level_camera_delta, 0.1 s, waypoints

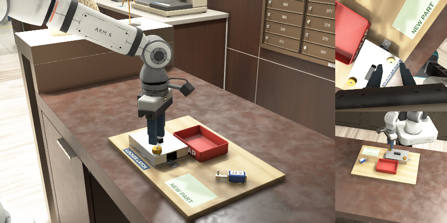R -37 459 880, -1 100 -1, -38 -1 -92, 38. Camera 560, -1 40 91, 100 2 0

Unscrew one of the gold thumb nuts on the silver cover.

R500526500500500499500
